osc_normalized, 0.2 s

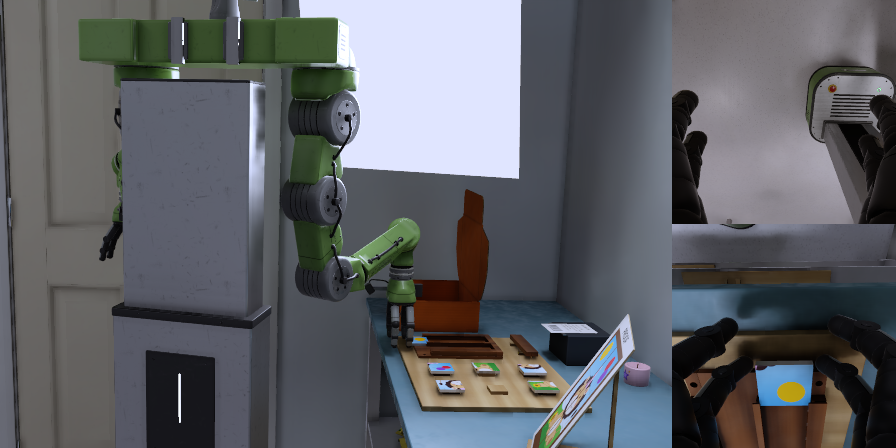R 368 -330 34, 0 -1 -100, 96 28 0, 69, tips 18 -43 147, 18 42 147, -18 35 149, -18 -35 149. L 355 393 187, 0 0 -100, 0 -100 0, 126, tips 18 74 147, 18 -74 147, -18 -74 147, -18 74 147. Base. Camera -1335 -558 560, 96 22 -14, 23 -97 3

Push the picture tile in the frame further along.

[-0.035, 0.047, 0.013, 0.009, 0.004, -0.038, -0.03, 0.000, 0.016, 0.000, 0.000, -0.018, 0.000, 0.000, 0.027, -0.006, 0.000, -0.024, -0.009, 0.000, 0.000, 0.000, 0.000, 0.000, 0.000, -1.00, 0.000, 0.000, 0.000, 0.000, 0.000, 0.000, 0.000, 0.000, 0.000, 0.000, 0.000, 0.000, 0.000, 0.000, 0.000]
